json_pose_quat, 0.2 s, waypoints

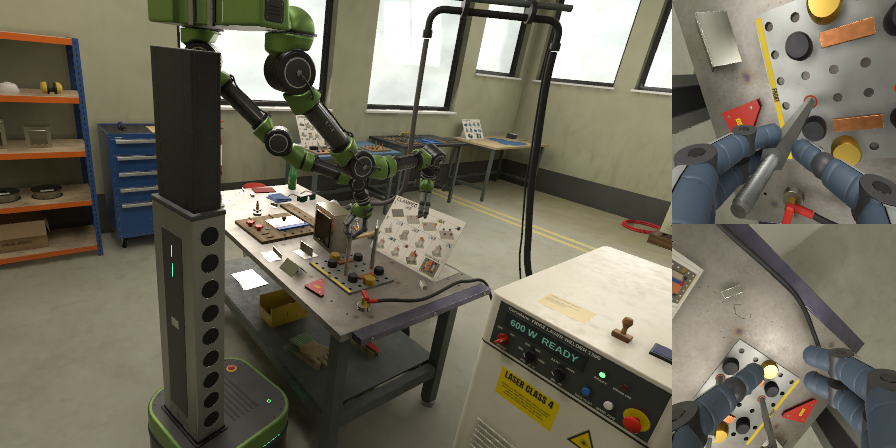R 659 -419 1092, -24 -16 -96, -80 -53 29, 30, tips 0 -24 145, 12 23 146, -12 23 147. L 517 -188 955, -25 15 -96, 82 -49 -29, 11, tips 0 15 144, 12 -11 145, -12 -16 146. Base. Camera -761 -1147 1617, 72 59 -36, 66 -74 10
{"right": {"position": [0.659, -0.419, 1.092], "rotation": [0.128, 0.871, -0.469, -0.069], "gripper": 0.030, "thumb": [0.000, -0.024, 0.145], "index": [0.012, 0.023, 0.146], "middle": [-0.012, 0.023, 0.147]}, "left": {"position": [0.517, -0.188, 0.955], "rotation": [0.129, -0.860, -0.489, 0.072], "gripper": 0.011, "thumb": [0.000, 0.015, 0.144], "index": [0.012, -0.011, 0.145], "middle": [-0.012, -0.016, 0.146]}, "base": [0.000, 0.000, 0.000]}

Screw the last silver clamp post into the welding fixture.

{"left": {"position": [0.516, -0.188, 0.955], "rotation": [0.115, -0.760, -0.632, 0.093], "gripper": 0.024, "thumb": [0.000, 0.021, 0.145], "index": [0.012, -0.022, 0.146], "middle": [-0.012, -0.021, 0.146]}}
